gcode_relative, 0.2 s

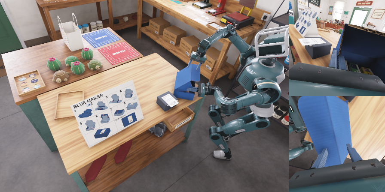R 517 7 211, 18 2 -98, 98 3 18, 61. L 521 150 109, 100 3 -7, 3 -100 2, 2. Base. Camera 670 1214 1054, 13 -68 -72, -97 -22 4

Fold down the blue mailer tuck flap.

T1 G91 G1 X4.5 Y0.5 Z-16.5 A0.0 B0.2 C0.0 S56.4
T2 G91 G1 X0.0 Y0.0 Z0.0 A0.0 B0.0 C0.0 S0.0
